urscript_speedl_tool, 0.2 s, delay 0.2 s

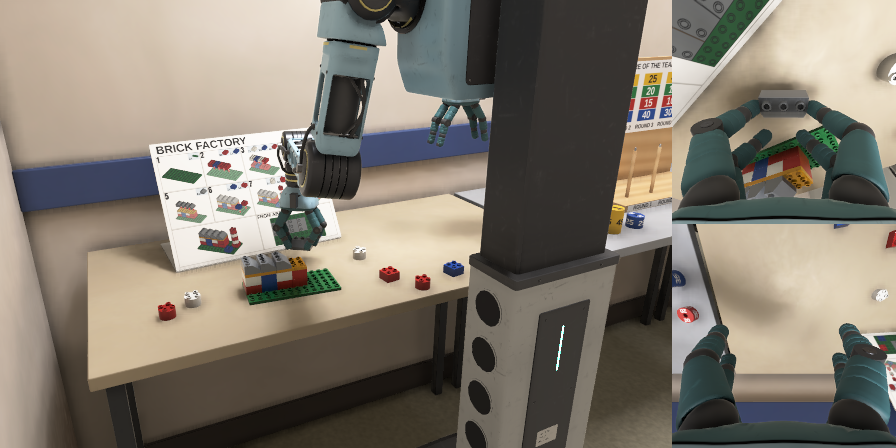R 294 254 1276, 0 100 0, -91 0 -42, 112, tips 19 -66 131, 19 66 131, -19 66 131, -19 -66 131. L -90 459 1119, -2 100 -8, 98 0 -21, 43, tips 19 29 131, 19 -30 131, -19 -22 130, -19 22 130. Base. Camera 510, -1 35 94, 100 2 0

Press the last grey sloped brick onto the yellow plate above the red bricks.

speedl(in_tool([0.000, 0.000, 0.000, 0.00, 0.00, 0.00]), a=5) # right
rq_move(0) # right
set_thumb([0.000, 0.000, 0.000]) # right
set_index([0.000, 0.000, 0.000]) # right
set_middle([0.000, 0.000, 0.000]) # right
set_ring([0.000, 0.000, 0.000]) # right
speedl(in_tool([-0.003, 0.001, -0.033, 0.02, 0.00, 0.22]), a=5) # left
rq_move(189) # left
set_thumb([0.000, 0.000, 0.000]) # left
set_index([0.000, 0.000, 0.000]) # left
set_middle([0.000, 0.000, 0.000]) # left
set_ring([0.000, 0.000, 0.000]) # left
set_base([0.000, 0.000, 0.00])
